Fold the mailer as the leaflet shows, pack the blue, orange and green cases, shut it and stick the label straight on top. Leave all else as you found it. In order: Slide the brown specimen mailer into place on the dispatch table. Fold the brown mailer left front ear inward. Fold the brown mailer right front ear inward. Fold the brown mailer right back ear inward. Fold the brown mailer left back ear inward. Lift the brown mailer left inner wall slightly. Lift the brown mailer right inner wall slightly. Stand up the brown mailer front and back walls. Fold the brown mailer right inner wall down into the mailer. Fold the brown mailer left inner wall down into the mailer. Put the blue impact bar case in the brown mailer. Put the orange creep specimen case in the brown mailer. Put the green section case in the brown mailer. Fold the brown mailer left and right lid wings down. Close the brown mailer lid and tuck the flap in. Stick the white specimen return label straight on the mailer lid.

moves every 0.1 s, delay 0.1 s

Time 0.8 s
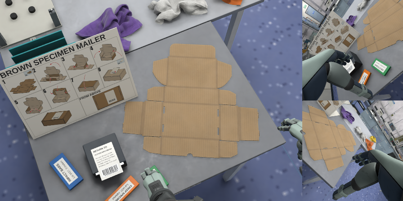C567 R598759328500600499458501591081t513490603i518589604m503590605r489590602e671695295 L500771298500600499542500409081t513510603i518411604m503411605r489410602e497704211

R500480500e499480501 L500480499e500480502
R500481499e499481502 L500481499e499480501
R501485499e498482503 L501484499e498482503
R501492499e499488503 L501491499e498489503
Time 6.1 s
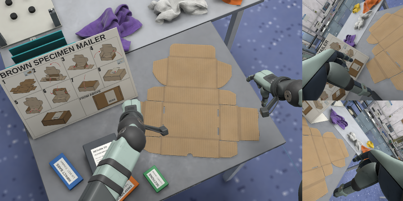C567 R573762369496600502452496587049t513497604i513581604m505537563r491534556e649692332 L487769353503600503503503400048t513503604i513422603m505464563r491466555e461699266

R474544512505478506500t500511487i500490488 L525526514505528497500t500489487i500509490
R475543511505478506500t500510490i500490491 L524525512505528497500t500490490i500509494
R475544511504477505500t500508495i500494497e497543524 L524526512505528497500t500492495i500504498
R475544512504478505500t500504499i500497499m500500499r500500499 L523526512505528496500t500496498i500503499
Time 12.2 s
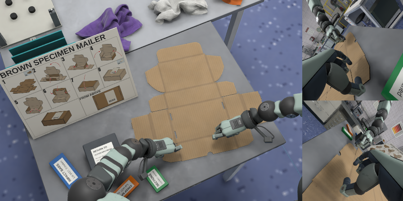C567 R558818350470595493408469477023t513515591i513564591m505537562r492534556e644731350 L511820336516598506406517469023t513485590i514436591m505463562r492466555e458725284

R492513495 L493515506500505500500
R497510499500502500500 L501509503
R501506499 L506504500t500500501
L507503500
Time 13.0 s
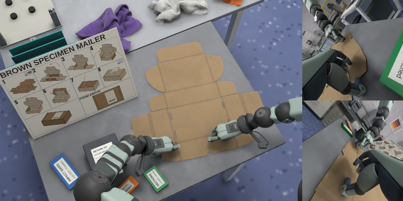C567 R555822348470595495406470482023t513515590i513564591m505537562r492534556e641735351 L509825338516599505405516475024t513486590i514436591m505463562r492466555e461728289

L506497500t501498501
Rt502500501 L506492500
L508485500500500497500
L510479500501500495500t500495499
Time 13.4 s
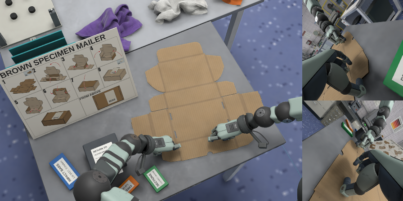C567 R555822348471595495406470482023t514515590i513564591m505537562r492534556e641735351 L510823339516599505405517475026t514488592i514436591m505463562r492466555e461727289

L514476501502501494500t500494498
R501506498 L518477503502501493500t500493498
L522479505503500491500t501492497
Rt501501501 L524483505503500489500e496510496
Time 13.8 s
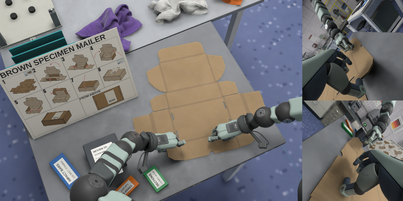C567 R555822348470595495406470482023t514515590i513564591m505537562r492534556e641735351 L515814340525597507407526476026t513488591i514436591m505463562r492466555e460724286

L527489505502501490500t501493498
L529497505501500492500
Rt501501501 L528506505t501498501
L526514505500500500500t501502502
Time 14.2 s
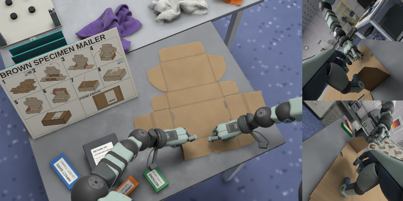C567 R555822348470595495406470482023t514515590i513564591m505537562r492534556e641735351 L526809342537593510410538477016t514479588i514436591m505463562r492466555e459727286

L521519504500500502500t501503502
L515521503499500504500t500503501
Rt500501501 L511521502499500504500t499503501
L508519502499500504500t499503501
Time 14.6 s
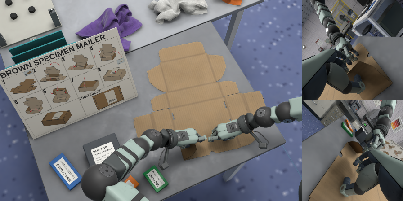C567 R555822348470595495406470482023t514515590i513564591m505537562r492534556e641735351 L534818344533594509409534476020t515482590i514436591m505463562r492466555e464732294

L504515501t499503501
L502510500t499503501
L500506500t499503501
Li500500501
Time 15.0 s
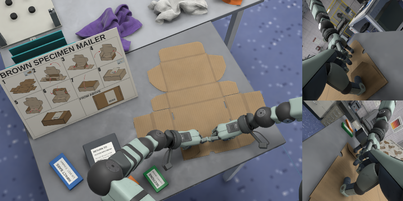C567 R555822348470595495406470482023t513515590i513564591m505537562r492534556e641735351 L536822344530595508408531476021t514484589i514436591m505463562r492466555e467734297

hold
Lt499504502i500501501
R500504499 Li500501500
R502496499499500500500t501500501
R506487501500500499500t502500501 Lt499504502
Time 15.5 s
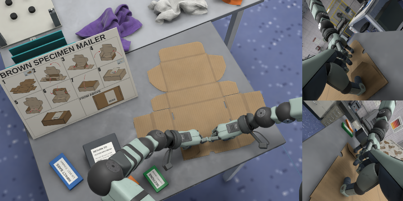C567 R555822348471596495406470482022t513516591i513564591m505537562r492534556e642734351 L536822344530595508408531476021t514484590i513437592m505463562r492466555e467734298

R520488505501500497500t501500500
R535495507501500496500e524490492 Lt499505502
R542500509500500495500t499500499
R543501510501500495500
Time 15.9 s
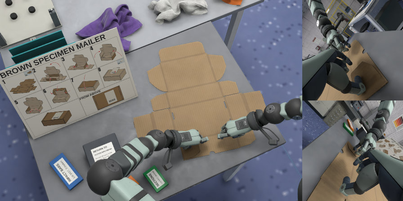C567 R566819350475597496405475482022t515516591i513564591m505537562r492534556e648730349 L536822344530595508408531476021t514484590i513437592m505463562r492466555e467734298

R542501510501500495500 Lt499505502
R539500509501500495500 Lt499505502
R524500506
R508500502500500498500 Lt499506502
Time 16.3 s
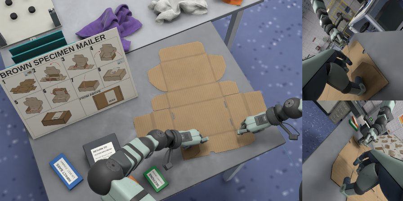C567 R583819354482598497403482482023t514515590i513564591m505537562r492534556e658725344 L536822344530595508408531476022t514485590i513437592m505463562r492466555e467734298

hold
hold
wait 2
R499500500 Lt500505502
R499500501
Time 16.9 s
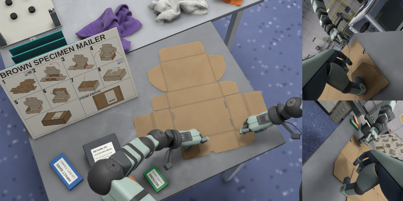C567 R584819354483599497403483482023t514515590i513564591m505537562r492534556e659724343 L536822345530595508408531476022t514485591i513437592m505463562r492466555e467734298

hold
Lt500506501
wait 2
R503508500
R505515501
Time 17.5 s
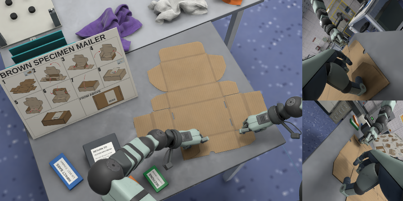C567 R584819355483598497403483482023t514515590i513564591m505537562r492534556e658724343 L536822345530595509408531476023t515485591i513437592m505463562r492466555e467734298

R502514500
R498509499
R495504498 Lt500505500
R494503498t500499501
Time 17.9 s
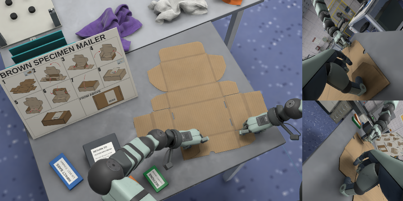C567 R584824355483598497403483482022t514516589i513564591m505537562r492534556e657727344 L536822345529595509408531476023t515485591i513437592m505463562r492466555e467734298

R494503498 Lt501505500
R494502498 Lt501506500
R495502498t500500501 Lt502506500
R496500498t500501501 Lt503506500
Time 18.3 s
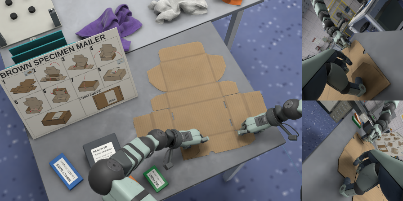C567 R583824355484599498403483482024t514514590i513564591m505537562r492534556e656727345 L536822345529595509408531476024t514486590i513437592m505463562r492466555e467734298

R497497498
R496492498
R494485497499500503500t500503500e507497496 Lt502506500
R492479497499500505500
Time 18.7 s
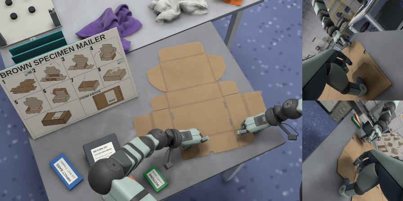C567 R582823355484599497403483482025t514513592i513564591m505537562r492534556e656726345 L536822345529595509408530476025t516488590i513437592m505463562r492466555e467734298

R488477496499499506500
R483476495499499507500t500505498
R479479494498500509500t500506498
R475483493498500511500t500507498
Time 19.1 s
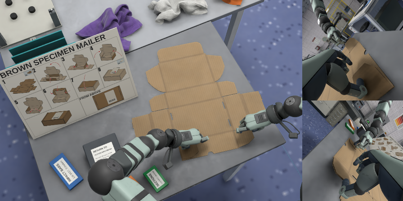C567 R579814354476597496405476482026t513512592i513564591m505537562r492534556e659724343 L536821345529595509408530476028t516490591i513437592m505463562r492466555e467733298

R473490492498499510500
R472498492498499508500t501505499
R472508493498500504500t502502500
R474515493499500500500t502498501 L500508497
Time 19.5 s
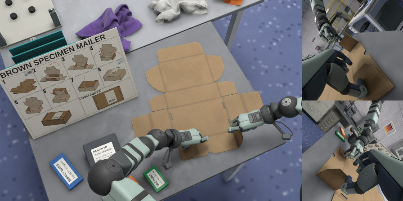C567 R568807351463593494409463482018t513520589i513564591m505537562r492534556e658726344 L536821345529595509408530476028t516490591i513437592m505463562r492466555e467734298

R479519495500500498500t501497501
R485521496501500497500t500497501 L500504497
R490521497501500496500t499497501 L502487498
R493518497501500496500t499497501 L503468502
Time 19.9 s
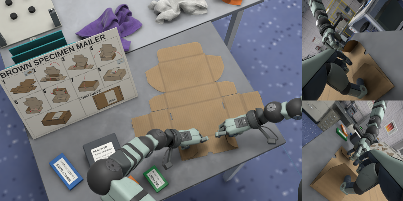C567 R559815349466594494408465483020t515518590i513564591m505537562r492534556e648731349 L536821345529595508408530476027t516490591i513437592m505463562r492466555e467733298

R496512497 L499458513e498478494
R500504498501500498500t499498501 L494462524t497495500e503484500
R505485501501500496500t499498501 L491479537500500500500t497493500e510499511
R511467505502501493500e512468493 L491497545
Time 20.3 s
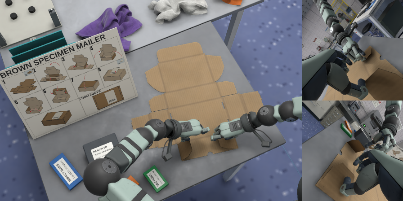C567 R557821349470595494406469482022t514516590i513564591m505537562r492534556e643733350 L535807351530595508408531476029t517492591i513437592m505463562r492466555e467725296

R518458511 L492506548t499496499
R522459517500500498500 L493508548t499498499
R520474529t500501499 L493510546
R513489538500500499500 L492512544
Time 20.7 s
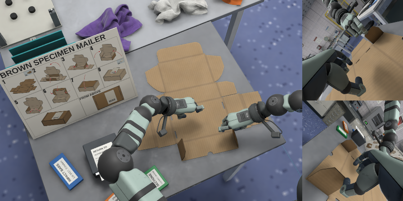C567 R564805353476597496405476482024t513514591i513564591m505537562r492534556e651720346 L531808371530595508408531476023t514485591i513437592m505463562r492466555e476732305

R507498533500500498500 L493512532
R503500520 L495510518
R502499512 L496508510
R503498511 L497507508
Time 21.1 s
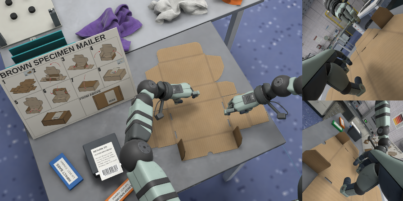C567 R568803367478597495404477482023t513515590i513564591m505537562r492534556e650719346 L529814385530595507408531477022t513485590i513437592m505463562r492466555e487744313

R503499511501500499500 L497508508
R502500512 L497509510
R502500512 L497509510
R504502520 L499506504e540530505
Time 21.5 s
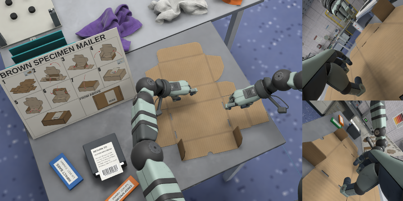C567 R569802372479598496404478482023t513515590i513564591m505537562r492534556e649719346 L528817390530595508408531477022t513485590i513437592m505463562r492466555e495752315

R507507533500500499500 L500502499500499500500e525516502
R507515540501500498500
R506523540501500498500
R505527538501500498500
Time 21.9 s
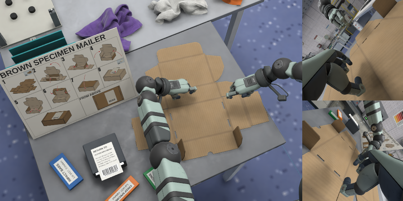C567 R572806385480598496404480482023t513515590i513564591m505537562r492534556e644724349 L528819392530595508408531476022t513485590i513437592m505463562r492466555e506760316

R506530538
R505523528501500499500
R503510512
hold
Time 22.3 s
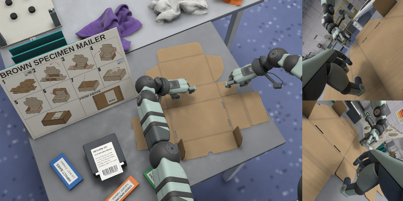C567 R575819401482598496403482482023t513515590i513564591m505537562r492534556e632741352 L528819392530595508408531476022t513485590i513437592m505463562r492466555e506760316

hold
hold
hold
hold
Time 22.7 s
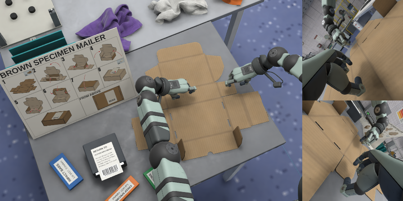C567 R575818401482598497403482482023t513515590i513564591m505537562r492534556e632741352 L528819392530595508408531476022t513485590i513437592m505463562r492466555e506760316

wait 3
R500499498
R501499498
R501499497 L501498495e489493499 B501501499
R501499497 L502498494e483489499 B502502499
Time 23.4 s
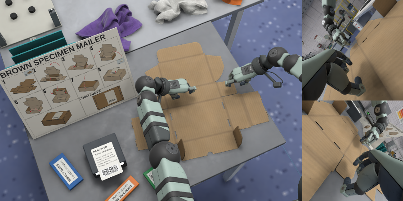C567 R575819402483598497403482482023t513515590i513564591m505537562r492534556e633740352 L528819392530595508408531476022t513485590i513437592m505463562r492466555e506760316

R501499497 L501498494 B502503498
L502499494 B502503498
R502499497 L503498493 B503504498
R502498496500499500500 L503498493500499500500 B504504498
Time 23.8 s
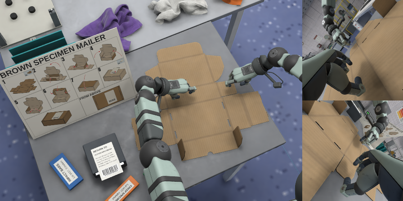C567 R575819401483598497403482482023t513515590i513564591m505537562r492534556e633740352 L528819392530595508408531476022t513485590i513437592m505463562r492466555e498756317

R502499496 L502499494 B504504497
R502499496 L502499495 B504504497
R503499496 L503498494 B503504497
R502499496500499500500 L502498494 B503504497
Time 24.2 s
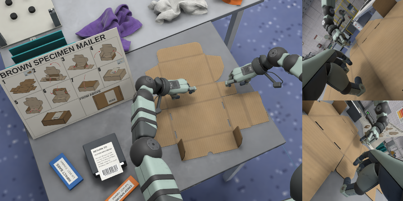C567 R575819401483598497403482482023t513515590i513564591m505537562r492534556e632739353 L528819392530595508408531476022t513485590i513437592m505463562r492466555e492752318

R501499496 L502499494500499500500 B503504498
R501499497 L502499495 B503504498
R501499497 L502499496 B503503498
R502499497 L502499496 B503503498
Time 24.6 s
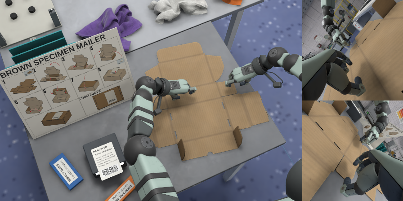C567 R575819401482598497403482482023t513515590i513564591m505537562r492534556e632739353 L528819391530595508408531476022t513485590i513437592m505463562r492466555e488750318

L502499496 B502502498
R501499498 B501502499
R500498497500499500500
hold
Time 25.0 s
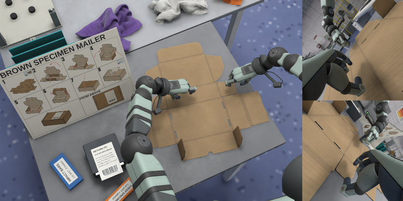C567 R575819402482598497403482483023t513515590i513564591m505537562r492534556e632738353 L528819392530595507408531477022t513485590i513437592m505463562r492466555e486749319

R500499498
hold
hold
hold
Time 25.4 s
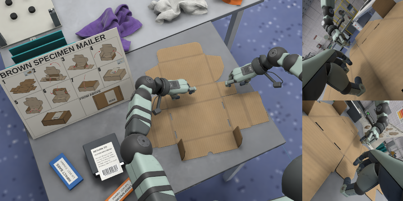C567 R575818401482598497403482482023t513515590i513564591m505537562r492534556e631738353 L528819391530595508408531476022t513485590i513437592m505463562r492466555e486750319

R499501498 L499500498
R497509498 L497506496
R494517497 L496512495
R493515497 L496514496
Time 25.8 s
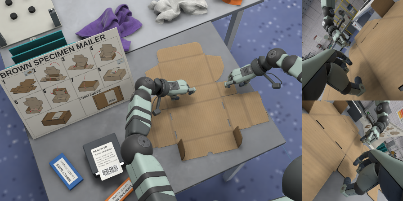C567 R575821401483598497403482482023t513515590i513564591m505537562r492534556e631740354 L527821391530595508408531476022t513485590i513437592m505463562r492466555e486750319

R494509498 L499511497
R495503497 L500506497
R494502497t501500501
R494502498
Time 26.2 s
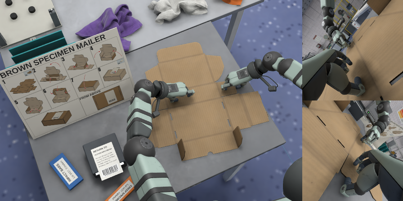C567 R572824400482598497403482482023t513515590i513564591m505537562r492534556e628743354 L526823391529595508408530477022t513485590i513437592m505463562r492466555e487753319

R495501498t501500501 Lt501500501
R496501497
R496499497
R496496497
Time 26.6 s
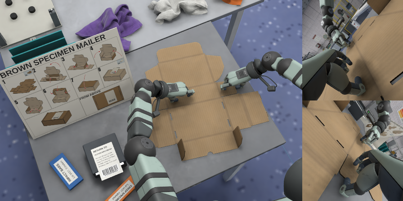C567 R572824400483598497403483482024t513514591i513564591m505537562r492534556e628743354 L526824391529596508407530477022t514485590i513437592m505463562r492466555e488753319

R496491498
R494485497500500502500
R491479497499500504500t500503499
R487477496499499506500t500504499
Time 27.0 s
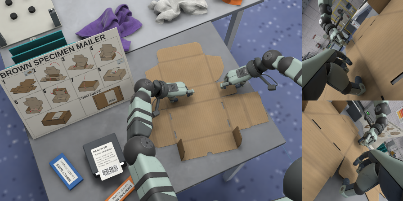C567 R570819400480598497404480482025t514512592i513564591m505537562r492534556e629739354 L526824391528596508407529476022t514485590i513437592m505463562r492466555e487753319

R483477495498499507500t500505498 Lt499500501
R478480493498499509500
R474484492498499511500t500506498
R472491491497500510500
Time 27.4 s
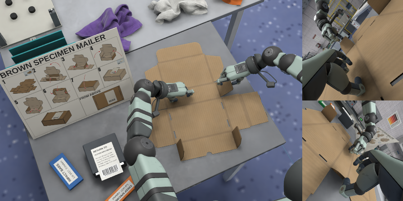C567 R564810399470595495406470482024t514514590i513564591m505537562r492534556e631737354 L526823391528596508407530476022t513485590i513437592m505463562r492466555e487753319

R472498491497500508500t501504500
R473506492t501501501
R475514493500500500500t501498501
R479519494501500498500t500497501 Lt500501501
